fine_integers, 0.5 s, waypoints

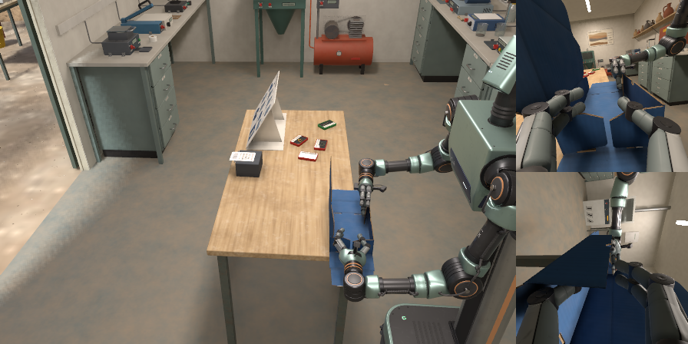R 385 -149 867, 13 98 -14, 2 14 99, 36, tips 0 -27 145, 12 26 147, -12 26 146. L 450 32 883, -3 -100 1, -99 3 -17, 47, tips 0 31 145, 12 -34 147, -12 -32 146. Base. Camera 624 1211 1955, 11 -82 -56, -99 -10 -4
38517,-14946,86668,1471,23030,20028,3603,0,-2700,14535,1151,2601,14678,-1151,2626,14638,44953,3215,88288,10953,-13391,13170,4696,0,3128,14514,1151,-3383,14661,-1151,-3173,14632,0,0,0

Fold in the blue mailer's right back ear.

43349,-23820,86547,2735,21785,18581,3660,0,-2706,14542,1152,2628,14685,-1152,2555,14682,44953,3361,87415,11074,-13325,13040,5152,0,3450,14559,1152,-3394,14654,-1152,-3410,14704,-3,14,0
